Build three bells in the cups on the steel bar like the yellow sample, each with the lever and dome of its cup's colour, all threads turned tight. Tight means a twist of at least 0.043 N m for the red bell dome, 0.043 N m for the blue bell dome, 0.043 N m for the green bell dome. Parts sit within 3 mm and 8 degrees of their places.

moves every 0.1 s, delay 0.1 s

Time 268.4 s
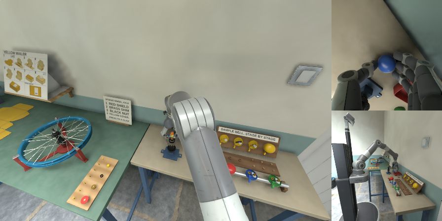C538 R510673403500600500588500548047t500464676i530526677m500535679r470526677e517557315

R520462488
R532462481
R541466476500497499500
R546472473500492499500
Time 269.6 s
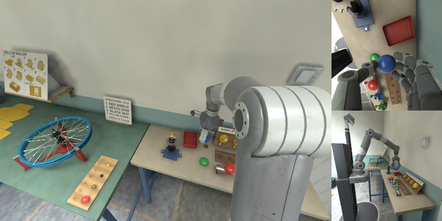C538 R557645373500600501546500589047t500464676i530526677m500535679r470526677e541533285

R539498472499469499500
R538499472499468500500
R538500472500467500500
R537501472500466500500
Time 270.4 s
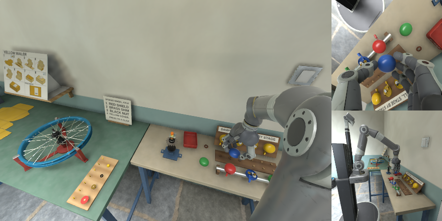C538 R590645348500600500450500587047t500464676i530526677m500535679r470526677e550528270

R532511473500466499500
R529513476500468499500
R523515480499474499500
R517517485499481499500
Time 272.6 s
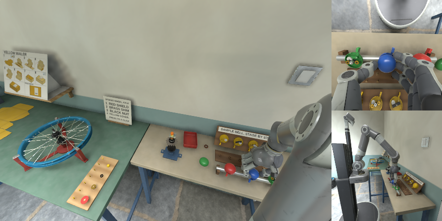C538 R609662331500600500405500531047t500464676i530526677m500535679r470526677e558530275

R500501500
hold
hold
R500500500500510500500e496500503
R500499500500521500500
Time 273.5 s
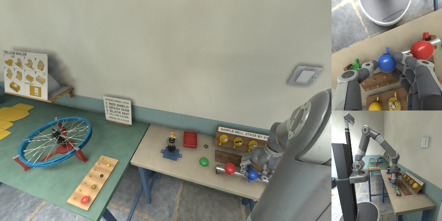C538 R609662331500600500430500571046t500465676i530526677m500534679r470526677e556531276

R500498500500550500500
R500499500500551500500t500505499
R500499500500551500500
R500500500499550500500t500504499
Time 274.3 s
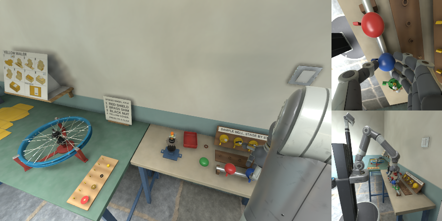C538 R609661332500600500569500573042t500466676i530526677m500532678r470526677e551531280

R500500499500553500500
R500501500500553500500m500494499r500499500
R500500500500554500500t500502500i500499500m500494499
R500500500500555500500e487504512
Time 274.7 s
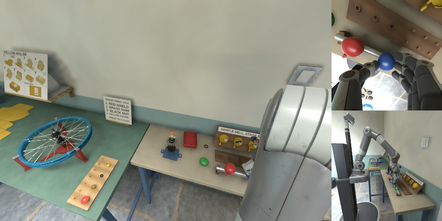C538 R610661332500600500600500490037t500468676i530526677m500529678r470526677e547532283

R499500500500555500500t500503499r500499500
R499500500500553500500
R500501500500549500500i500499500r500499500
R500501500500541500500t500502500
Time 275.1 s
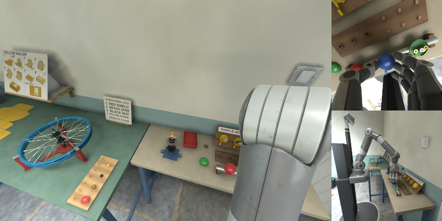C538 R610661331500600500561500421034t500469675i530525677m500527678r470525677e541534289

R499500500500531500500m500496499
R500501500500520500500
R500501500500509500500t500502500m500495499r500499500
hold
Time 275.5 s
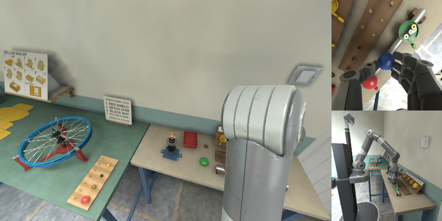C538 R609661331500600500525500403034t500469675i530524677m500527677r470525677e538536292

hold
R501498500499499500500m500497499
R503495499497499500500t500501500m500499500
R507493497495499499500t500499500i500501500m500502500r500501500
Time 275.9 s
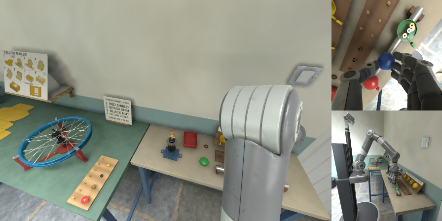C538 R609660331500600500523500403032t500470676i530524677m500526677r470524677e537536292

R510492496493500498500t500497500i500502500m500504501r500502500
R512495495493500498500t500498500i500504500r500505500
R514500494495499499500i500504500
R513502489497499499500i500504501m500502500r500504501
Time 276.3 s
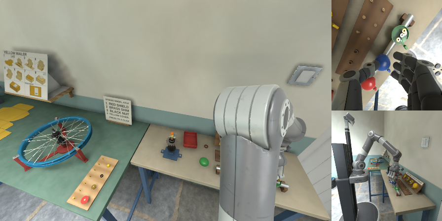C538 R614657329502599490523490403036t500468676i530527677m500528678r470527677e537539297

R510501485
R500502481
R490502481t500501500
R476502485
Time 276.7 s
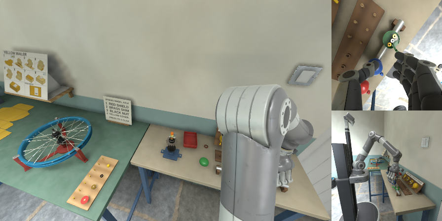C538 R617658323503599489523488403038t500468675i530529678m500530678r470530678e538538296

R468502493t500498501
R472501504
R482501513t500496502
R495501519t500495502
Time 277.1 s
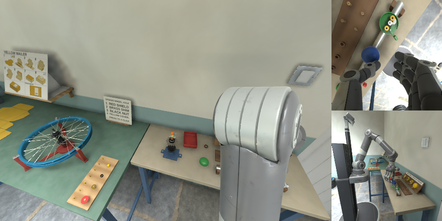C538 R607658321504599489523488404035t500471675i530530678m500530678r470530678e533535288

R507501520t500494502
R523502515t500494502
R532503507t500496501
R527502497
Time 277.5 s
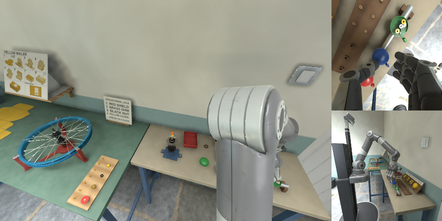C538 R611658328503599488524488404040t500466677i530530678m500530678r470530678e535539297

R518502487
R505502481t500501500
R493502480t500504499
R476503483499500501500t500505499
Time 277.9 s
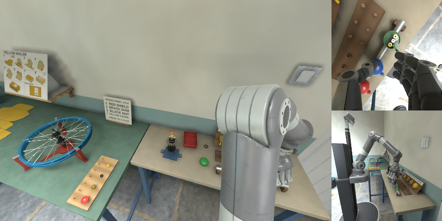C538 R618658323504599489523489403043t500464677i530530678m500530678r470530678e537537294

R465503491t500502499
R470502503
R481501512t500497501
R494501518
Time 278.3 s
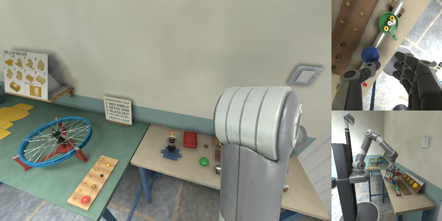C538 R606658321503599489523488403035t500471675i530530678m500530678r470530678e532535289

R505501520t500495502
R521502516
R532502509t500496501
R528502498
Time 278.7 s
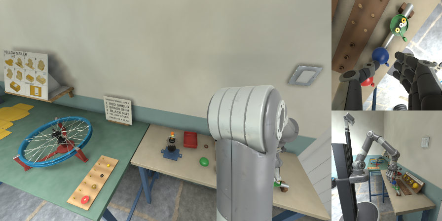C538 R611658328503599488523488404039t500467676i530530678m500530678r470530678e536539297

R519502489
R506502482t500501500
R496502480t500503500
R479502482t500504500
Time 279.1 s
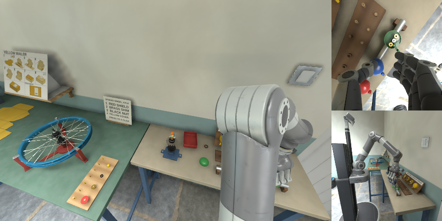C538 R617658323503599489523489403042t500464676i530530678m500530678r470530678e538538295

R466503488t500502500
R469502501
R480502510
R492501517t500497501
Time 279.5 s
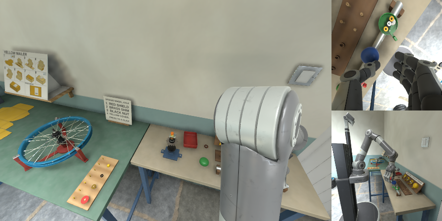C538 R607658321503599489523488403035t500471675i530530678m500530678r470530678e532535289

R502501520t500495501
R518500517t500494501
R529499510t500495501
R524500503t500496501
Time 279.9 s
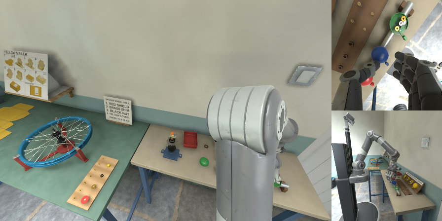C538 R610658327503599488524488404038t500468676i530530678m500530678r470530678e535539296

R513500498
R506502495t500500501
R505503495t500502500
R504504495
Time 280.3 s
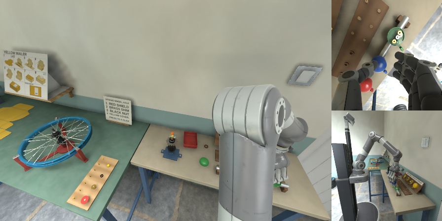C538 R615658327502599489523489403043t500463677i530530678m500530678r470530678e537539298

R503504494t500505499
R502504494t500506499
R501504494t500508498
Rt500510498
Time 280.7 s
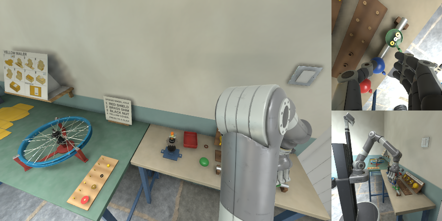C538 R616658326502599490523490403045t500461677i530530678m500530678r470530678e538539297

Rt500512498
Rt500513498
Rt500514497
Rt500515497
Rt500516497
Rt500511498i500496500m500497500r500496500
R498501497t500513499i500495500m500496500r500495500
R496499499499499500500t500506499i500495500m500496500r500495500
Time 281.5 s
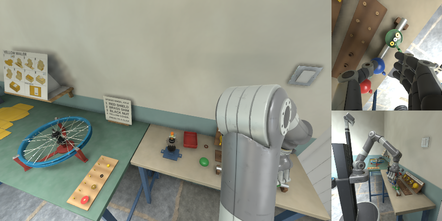C538 R617658326502600490523490403042t500464676i530529678m500529678r470529678e538539297

R490500504503499501500t500501499i500496500m500496500r500496500
R486502510505500501500t500501500i500499500m500499500r500498500
R486503512506500501500t500505499i500498499m500499500r500498499
R488505511505501501500t500507499i500498499m500499500r500498499
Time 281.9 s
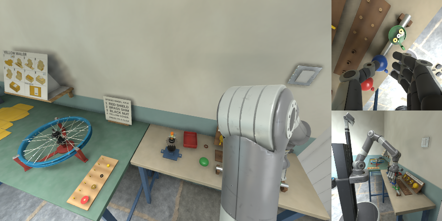C538 R613658328501600494523494403033t500469676i530524678m500525678r470524678e537537294

R493506506504509501500t500502500i500499500m500498500r500499500
R497507503502520501500m500499500
R498504501501532500500t500502500i500499500m500498500r500498500
R498503501500541500500i500498500
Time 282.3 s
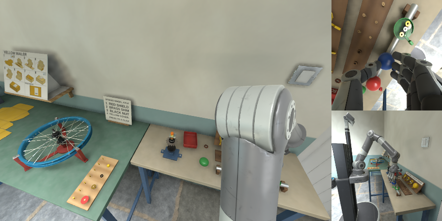C538 R610660331500600500509500400027t500473675i530523678m500524677r470522678e536537294

R498503501500546500500t500503499
R498503501500545501500
R499502501500537500500
R500501500500526500500
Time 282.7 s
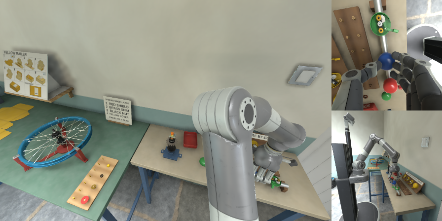C538 R609661331500600500447500415027t500475675i530521678m500526678r470521678e527544303

R499501500501514500500t500502500i500499500m500495499r500499500
hold
R500501500500501500500
Rr500499500
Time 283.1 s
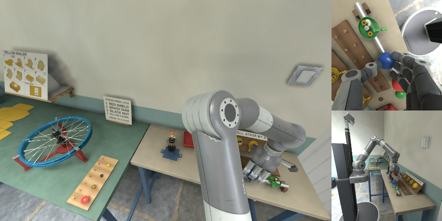C538 R609660332500600500428501431028t500475675i530520678m500526679r470520678e524548307

Rm500496499
Rt500501500m500498500
R501500500t500499500i500501500m500501500r500501500
R500499499t500497500i500503500m500502500r500503500
R500497499t500496500i500504500m500504500r500505500
R500492500t500495500i500505500m500505500r500506500
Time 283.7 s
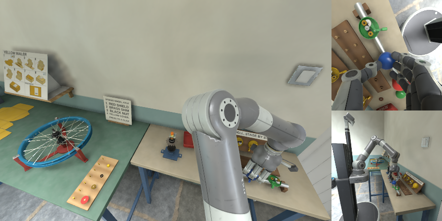C538 R609660332500600500428500431030t500474675i530521678m500527679r470520677e523548307

R499487501500498500500t500487500i500514500m500511499r500515500
R493487503500489500500t500486500i500516500m500511499r500516500
R486490506500479500500t500489501
R478493510500469500500i500507501
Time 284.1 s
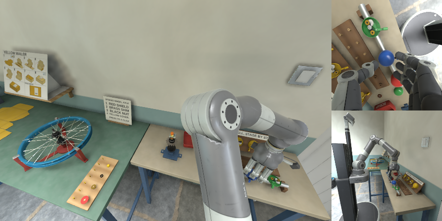C538 R607655332500600500436501423054t500461675i530536678m500539678r470536678e522544301

R473495513499461500500i500503500m500501500r500503500
R470496514499457500500e506481468
R469498514500455501500t500499500i500501500e510482468
R469499514500455501500e511485472
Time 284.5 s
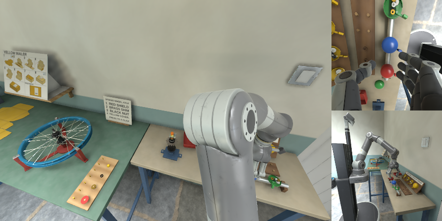C538 R595653338501600500491500400059t500458676i530540678m500541678r470540678e524536287

R469500514500455500500e511488477
R469501515500455500500
R469502514500455501500
R469503514500455501500
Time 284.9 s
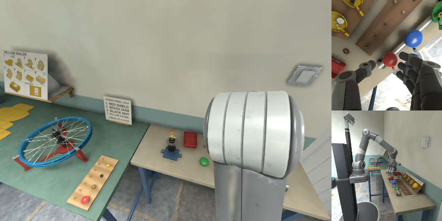C538 R583653344501600500550499413060t500458676i530541678m500541678r470540678e527532281

R469504514500455500500
R469506514500456500500
R470508514500456501500
R472511513500458501500
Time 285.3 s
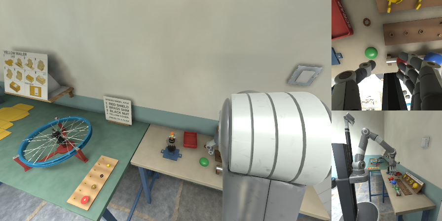C538 R568656351501600499596499473060t500458676i530541678m500541678r470540678e530531279

R474513512501462501500
R479515510501470501500
R486516507500479501500
R493516504500488500500
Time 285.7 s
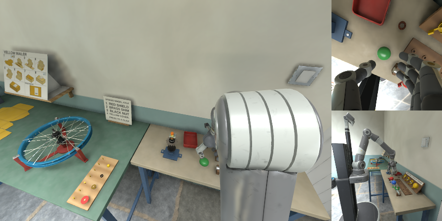C538 R557662356500600500597500525060t500458676i530541678m500541678r470540678e528533283

R497513501
R500507499
R500503500
R500501500
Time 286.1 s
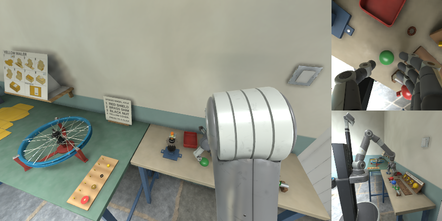C538 R556666356500600500595500532060t500458676i530541678m500541678r470540678e527534286

hold
hold
hold
hold
R500504500500493500500
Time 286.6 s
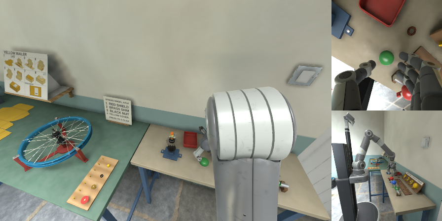C538 R556667356500600500595500532060t500458676i530541678m500541678r470540678e527534286

R500510500500486500500
R501514501500485500500
R501516501500486500500
R500515500500490501500
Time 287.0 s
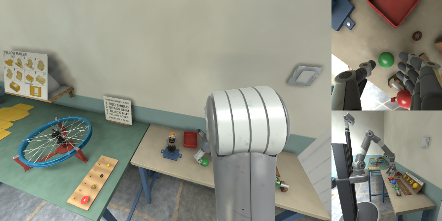C538 R556672357500600500586500551060t500458676i530541678m500541678r470540678e528536290

R500513500500494500500
R500509499
R500505500
R500502500
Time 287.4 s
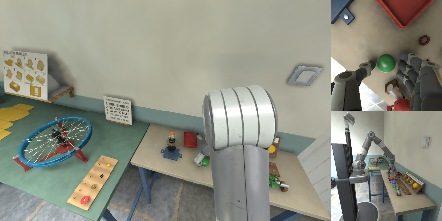C538 R556676356500600500583500556060t500458676i530541678m500541678r470540678e528537292

hold
hold
Rt500504500i500496500m500496500r500496501
Rt500505500i500490500m500490500r500490501
Rt500505500i500495500m500495500r500495500
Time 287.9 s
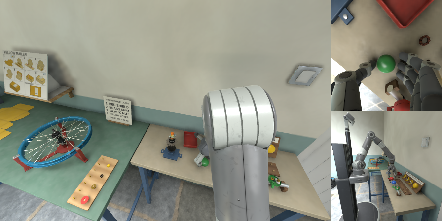C538 R556677357500600500583500555054t500460676i530537678m500537678r470537678e528538293

Rt500505500i500495500m500495500r500494500
Rt500505500i500496500m500496500
Rt500501500i500499500m500499500r500499500
Rt500503499i500499499m500498499r500499499
Rt500506498i500499499m500496499r500498499
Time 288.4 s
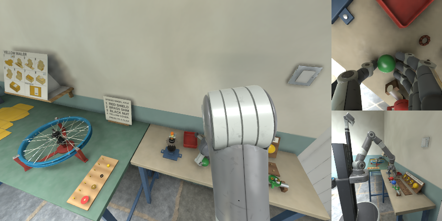C538 R556677357500600500583500555048t500463676i530532678m500534678r470531678e528537293

Rt500507498i500498499m500495499
Rt500507499i500497500m500494499r500497500
hold
Rm500493499
Rt500507499i500498500m500492499r500498500
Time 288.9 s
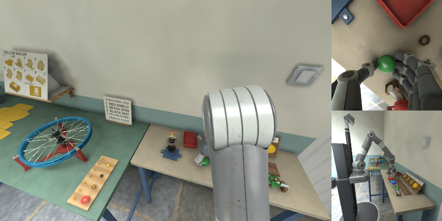C538 R556677357500600500583500555046t500466676i530528677m500535678r470527677e528537293

hold
Rm500491499
hold
R500500500
R500498500m500492499
R501492500t500506499
R502485499500499501500t500505499m500492498e501495489
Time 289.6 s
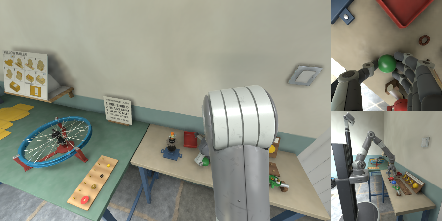C538 R556675356500600500583500555045t500466676i530527677m500535679r470527677e528537291

R507476497500494501500t500504499m500492498
R514469494500488500500t500503499i500501500m500493498r500501500
R525468490500480500500
R533473487500474500500
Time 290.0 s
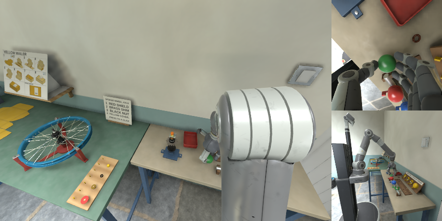C538 R561664355500600500575500566046t500465676i530528677m500535679r470527677e531533285

R538479485500470500500t500506499i500499500m500491498r500499500
R539483484499468500500t500507499
R540486483499467499500m500490498
R541489484500466499500i500499500
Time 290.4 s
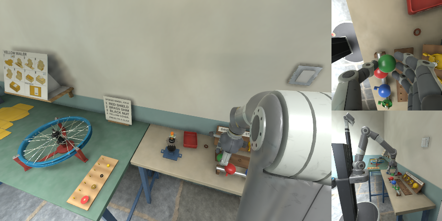C538 R577655348499600500538500593045t500466676i530527677m500534679r470526677e540530276

R541492483500466500500m500492499
R542494483499466500500t500505499i500501500
R541495484499466499500t500503499m500493498r500501500
R541496484500466499500m500493498
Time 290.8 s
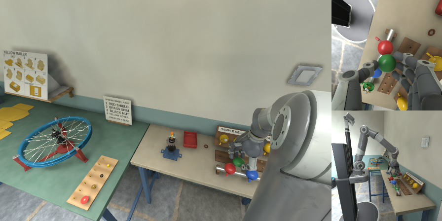C538 R595652340499600500487500599045t500466676i530527677m500535679r470526677e546529273

R541498483500466499500t500502500i500502501r500502501
R542499483500466499500t500504499i500501500m500492498r500501500
R542501483500465500500t500506499i500499500r500499500
R541502483499466500500
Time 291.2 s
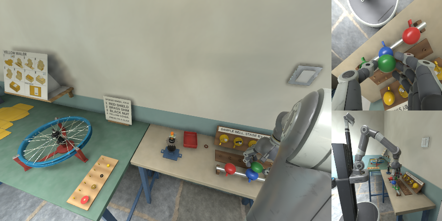C538 R616651332499600500434499575046t500465676i530528677m500534678r470527678e553530276

R538504485500469499500
R534506487500472499500m500493499e513506512
R528507488500477499500t500505499
R521508492500482499500t500504499i500501500r500501500
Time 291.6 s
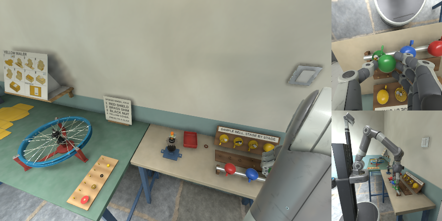C538 R631654326500600500409500541046t500465676i530527677m500534679r470526678e560533281

R512509494500489499500t500503499m500494499
R505509498500495499500
R501506500r500501500
Rt500504499m500492498
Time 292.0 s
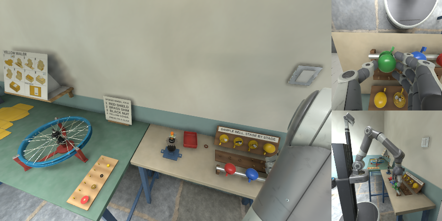C538 R634657324500600500405500531046t500465676i530528677m500534679r470527678e562534282

Rt500506499i500499500r500499500
R500500500m500491498
Rt500507499
Rt500506499
Rt500505499m500493499
Rt500504499i500501500r500501500
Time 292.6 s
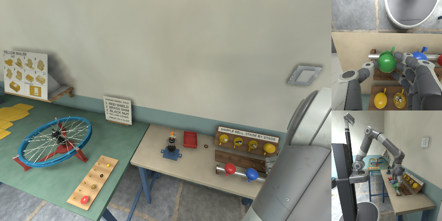C538 R634657324501600500405501531045t500465676i530527677m500534678r470527678e562534283

Rt500503499m500494499
hold
Ri500501500r500501500
R500502500t500504499m500492498
R501505499500500501500t500505499i500499500r500499500
R501508499t500506499m500491498
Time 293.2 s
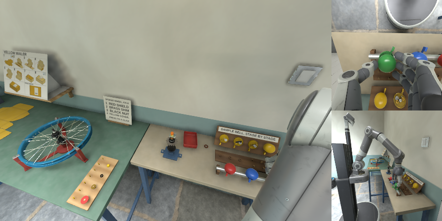C538 R634658324500600500405500532046t500465676i530528678m500534679r470528678e563534284

R501508500t500507499i500498500
R500507500
R500506499t500506499m500493499
R500505499t500504499i500501500
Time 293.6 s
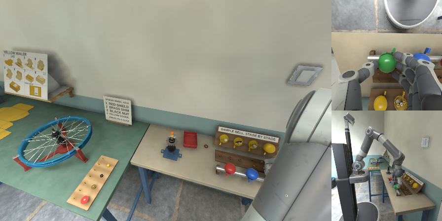C538 R635661324500600500405500532045t500466676i530527677m500534679r470527678e564535285

R500503500t500503499i500502500m500494499r500501500
Rt500502499
Rr500502500
Rr500501500
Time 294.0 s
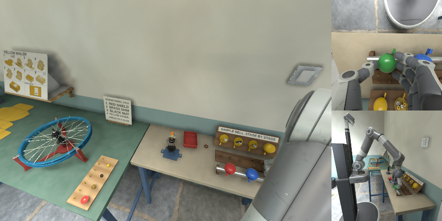C538 R635662324500600500405500532046t500465676i530528678m500534679r470528678e564535286

Rt500505499i500499500m500492498r500499500
Rt500508499i500498500m500491498r500498500
Rr500497500
R500500500500501500500m500491498
R500500500500510500500t500506499r500499500
R499500500500520500500
